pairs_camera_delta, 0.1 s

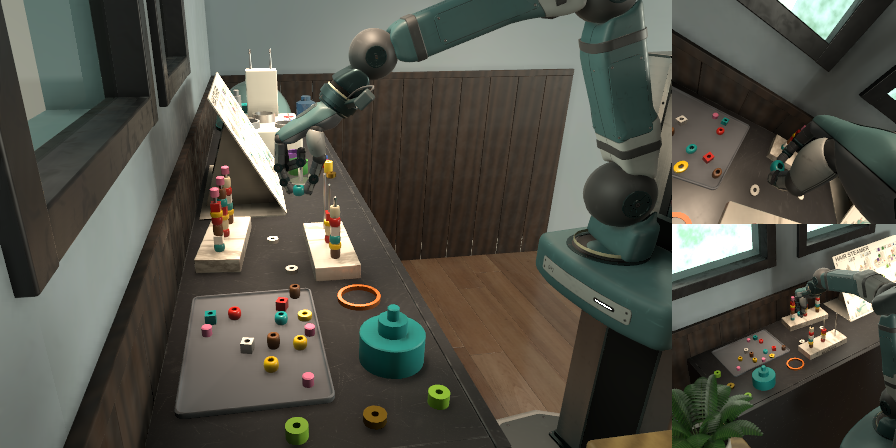R -60 -62 878, -1 96 29, -100 -4 8, 6, tips 15 33 124, 15 62 125, 7 45 63. Base. Camera 454, 0 -92 -39

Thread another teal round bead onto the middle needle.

position x=+24 y=-25 z=+39 rotation rx=+0.2 ry=+4.4 rz=+1.3 grip=-6 thumb thumb_x=+1 thumb_y=+10 thumb_z=-3 index index_x=+1 index_y=-9 index_z=-3 middle middle_x=+0 middle_y=+0 middle_z=+0
